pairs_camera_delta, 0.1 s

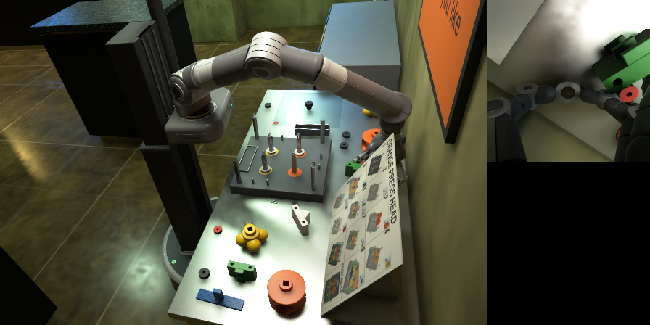R 468 54 1184, 13 76 64, -44 -53 73, 31, tips 0 -29 158, 30 111 168, 0 25 160, -30 111 168. Base. Camera 863, -14 -76 -63

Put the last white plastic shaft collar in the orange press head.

position x=-1 y=-7 z=-6 rotation rx=-0.5 ry=+0.2 rz=-0.2 grip=-15 thumb thumb_x=+0 thumb_y=+2 thumb_z=-1 index index_x=+0 index_y=-2 index_z=+1 middle middle_x=+0 middle_y=-4 middle_z=-1 ring ring_x=+0 ring_y=-2 ring_z=+1
